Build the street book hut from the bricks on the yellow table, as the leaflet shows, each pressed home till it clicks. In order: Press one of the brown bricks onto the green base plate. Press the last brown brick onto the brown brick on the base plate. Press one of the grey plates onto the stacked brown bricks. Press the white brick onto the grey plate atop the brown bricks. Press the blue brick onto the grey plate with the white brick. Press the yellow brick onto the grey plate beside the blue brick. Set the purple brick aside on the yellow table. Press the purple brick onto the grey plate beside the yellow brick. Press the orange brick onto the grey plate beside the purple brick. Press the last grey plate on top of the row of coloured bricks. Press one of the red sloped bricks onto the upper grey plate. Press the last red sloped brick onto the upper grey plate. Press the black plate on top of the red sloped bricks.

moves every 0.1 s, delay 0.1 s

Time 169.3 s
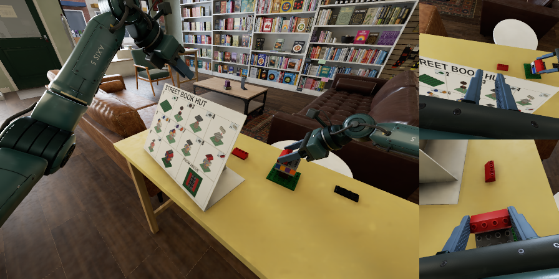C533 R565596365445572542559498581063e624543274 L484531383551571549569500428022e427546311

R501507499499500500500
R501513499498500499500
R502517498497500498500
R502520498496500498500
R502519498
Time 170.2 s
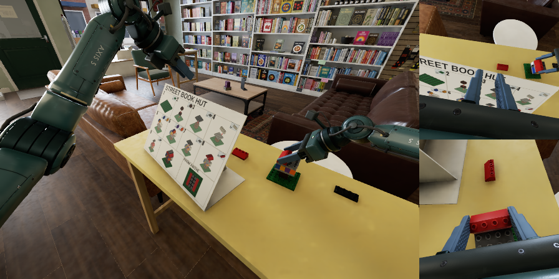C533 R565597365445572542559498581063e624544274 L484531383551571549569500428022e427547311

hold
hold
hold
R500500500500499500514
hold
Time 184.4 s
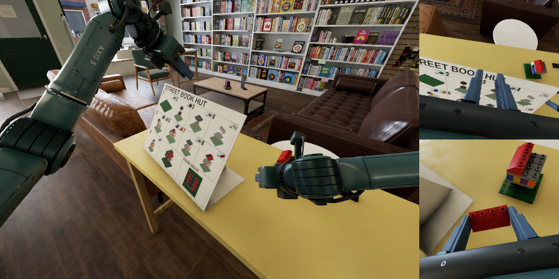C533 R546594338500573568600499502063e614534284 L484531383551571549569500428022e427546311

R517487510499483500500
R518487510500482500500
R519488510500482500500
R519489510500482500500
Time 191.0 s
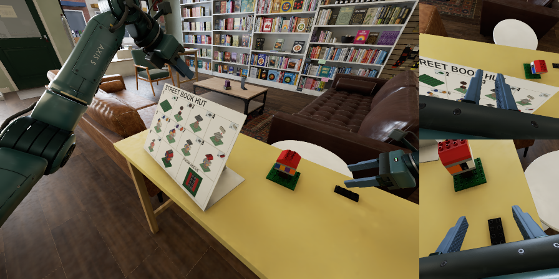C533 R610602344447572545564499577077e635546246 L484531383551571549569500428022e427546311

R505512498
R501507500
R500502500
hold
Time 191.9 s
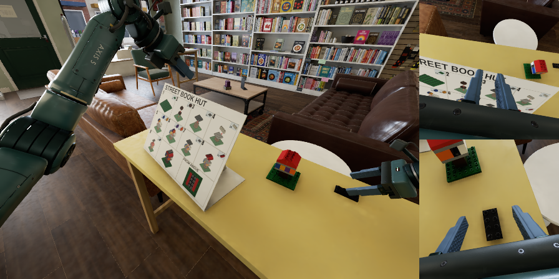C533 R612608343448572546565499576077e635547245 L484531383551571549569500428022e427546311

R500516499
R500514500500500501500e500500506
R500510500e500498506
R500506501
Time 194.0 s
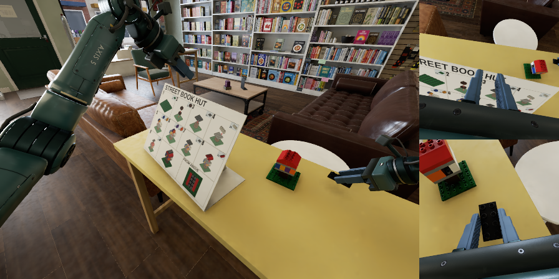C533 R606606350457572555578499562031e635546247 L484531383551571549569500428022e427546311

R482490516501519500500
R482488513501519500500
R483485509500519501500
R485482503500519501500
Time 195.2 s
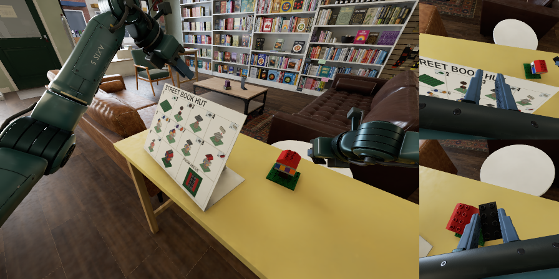C533 R583585354515569571598498481031e629536263 L484531383551571549569500428022e427546311

R478498503499518501500
R478501504499518500500
R478504504499517500500
R478507505500514500500
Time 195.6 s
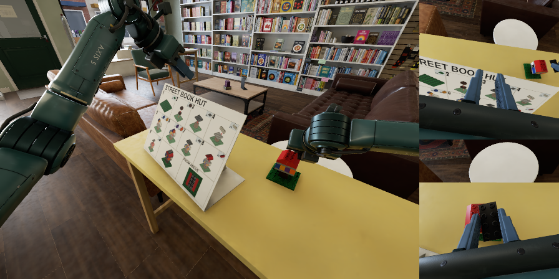C533 R573584356533570563589499455031e617532280 L484531383551571549569500428022e427546311

R483508505500510500500
R490509503
R495508501500501500500
hold
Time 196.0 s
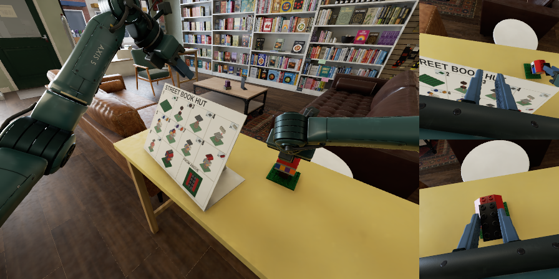C533 R566587357543570557581498441031e607533291 L484531383551571549569500428022e427546311

hold
hold
R505500505
R509501511500500501500
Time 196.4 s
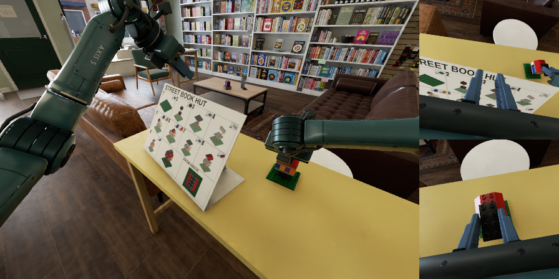C533 R565588357543570557581498441031e607533291 L484531383551571549569500428022e427546311

R511501513
R510501512
R506502507
R502504502
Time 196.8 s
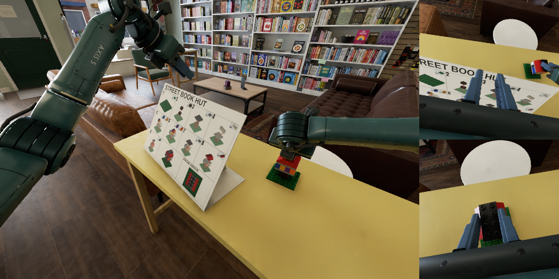C533 R570589362542570557581499441031e608534290 L484531383551571549569500428022e427546311

R500504501
R500504500
hold
hold
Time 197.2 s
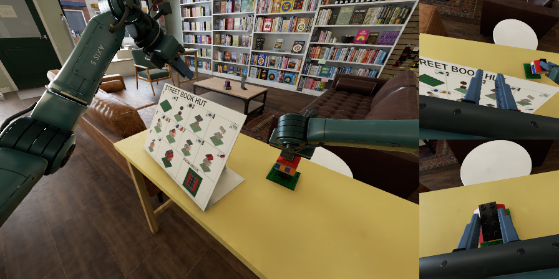C533 R570590363542570557581499441031e608535290 L484531383551571549569500428022e427546311

hold
hold
R500501500
R500506500499500500500e499500501
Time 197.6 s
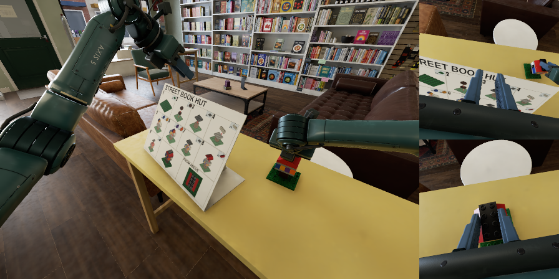C533 R570590363542570557581499441031e608535290 L484531383551571549569500428022e427546311

R500512500498500501500e498501502
R501516499497500501500
R501519499496500501500
hold
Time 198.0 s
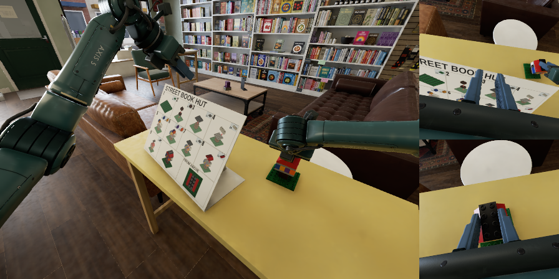C533 R570591364542570557581499441031e608535291 L484531383551571549569500428022e427547311

R501515499
R501509500498500501500
R500502500500500500500
R500500500
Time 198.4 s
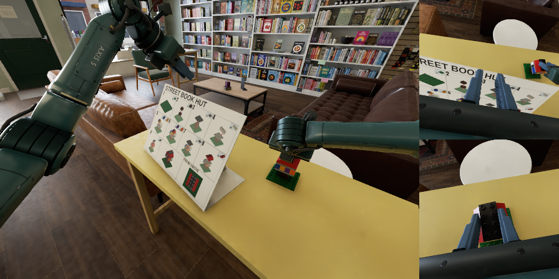C533 R570592363543570557581499441031e608535291 L484532383551571549569500428022e427547311

hold
hold
hold
R500500500500500500540
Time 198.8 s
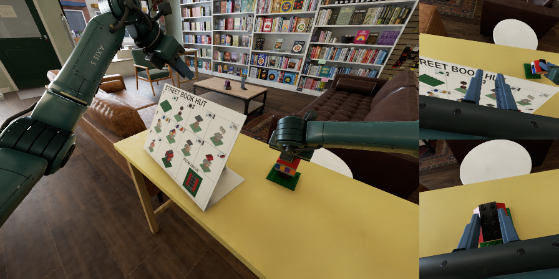C533 R570592363543570557581499441031e608535291 L484532383551571549569500428022e427546311

R500500500500500500540
R500500500500500500540
R500500500500500500540
R500500500500500500536
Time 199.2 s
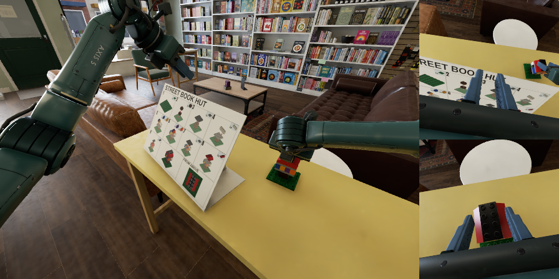C533 R570592363543570557581499441058e608535291 L484532383551571549569500428022e427546311

hold
hold
hold
R500499500
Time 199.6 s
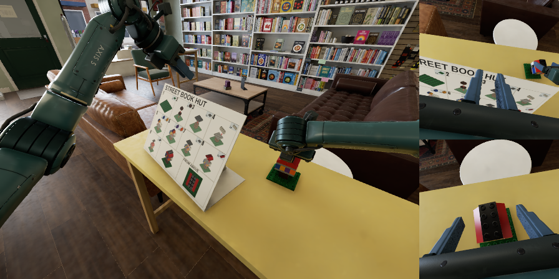C533 R570592363543570557581499441090e608535291 L484532383551571549569500428022e427546311

R500494500
R501486499
R505475495
R510466489
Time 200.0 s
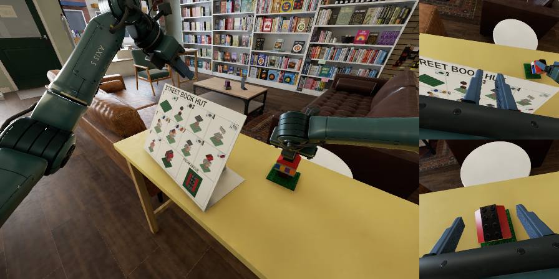C533 R571587363543570557581499441090e608534290 L484532383551571549569500428022e427546311

R516464483e515483480
R519466480
R518470482
R515476485500500500500
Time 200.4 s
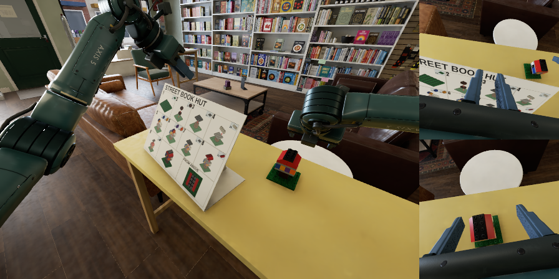C533 R578571355543570557581499441090e615527282 L484531383551571549569500428022e427546311

R510484490
R506491494
R503496497
hold
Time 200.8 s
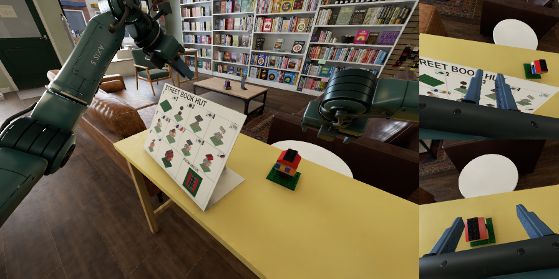C533 R582565351542570557581499441090e619526276 L484531383551571549569500428022e427546311

hold
hold
hold
hold
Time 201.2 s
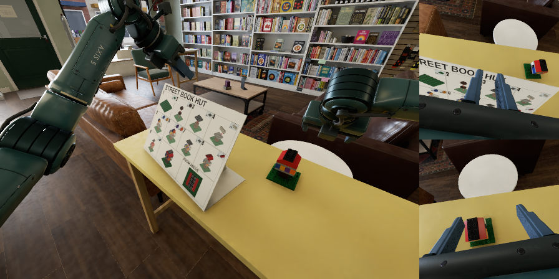C533 R582565351543570557581499441090e619526275 L484531383551571549569500428022e427546311

hold
hold
hold
hold
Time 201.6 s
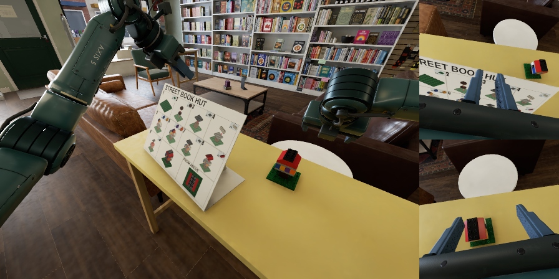C533 R582565351543570557581499441090e619526275 L484531383551571549569500428022e427546311

done
